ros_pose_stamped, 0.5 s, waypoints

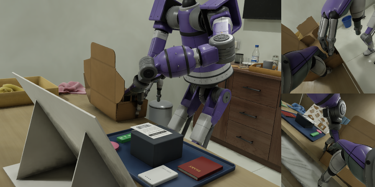R 392 143 72, 25 8 -97, 94 24 26, 96, tips 15 -12 123, 23 108 123, 4 106 126, -13 106 121. L 489 170 30, 0 9 -100, -4 99 9, 4, tips 16 -39 124, 22 -58 124, 4 -59 123, -12 -59 121. Base. Camera 1156 1148 417, -56 -79 -25, -82 57 4
right_pose: {position: {x: 0.3919, y: 0.1429, z: 0.0723}, orientation: {x: 0.609, y: 0.782, z: 0.108, w: 0.075}}
right_gripper: {position: 0.0960}
right_thumb: {thumb_x: 0.0150, thumb_y: -0.0125, thumb_z: 0.1229}
right_index: {index_x: 0.0233, index_y: 0.1080, index_z: 0.1233}
right_middle: {middle_x: 0.0043, middle_y: 0.1061, middle_z: 0.1257}
right_ring: {ring_x: -0.0130, ring_y: 0.1064, ring_z: 0.1212}
left_pose: {position: {x: 0.4894, y: 0.1703, z: 0.0295}, orientation: {x: -0.020, y: 0.999, z: 0.046, w: 0.001}}
left_gripper: {position: 0.0044}
left_thumb: {thumb_x: 0.0158, thumb_y: -0.0395, thumb_z: 0.1236}
left_index: {index_x: 0.0218, index_y: -0.0584, index_z: 0.1241}
left_middle: {middle_x: 0.0042, middle_y: -0.0593, middle_z: 0.1227}
left_ring: {ring_x: -0.0119, ring_y: -0.0590, ring_z: 0.1205}
base: {forward: 0.0000, left: 0.0000, turn_left: 0.000}

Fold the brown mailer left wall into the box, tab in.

right_pose: {position: {x: 0.3908, y: 0.1401, z: 0.0613}, orientation: {x: 0.616, y: 0.781, z: 0.082, w: 0.063}}
right_gripper: {position: 0.0897}
right_thumb: {thumb_x: 0.0149, thumb_y: -0.0117, thumb_z: 0.1231}
right_index: {index_x: 0.0224, index_y: 0.0913, index_z: 0.1273}
right_middle: {middle_x: 0.0044, middle_y: 0.1059, middle_z: 0.1255}
right_ring: {ring_x: -0.0130, ring_y: 0.1060, ring_z: 0.1214}
left_pose: {position: {x: 0.4886, y: 0.1694, z: 0.0690}, orientation: {x: -0.020, y: 1.000, z: -0.001, w: 0.002}}
left_gripper: {position: 0.0000}
left_thumb: {thumb_x: 0.0185, thumb_y: -0.0571, thumb_z: 0.1167}
left_index: {index_x: 0.0208, index_y: -0.0522, index_z: 0.1220}
left_middle: {middle_x: 0.0041, middle_y: -0.0567, middle_z: 0.1216}
left_ring: {ring_x: -0.0119, ring_y: -0.0547, ring_z: 0.1189}
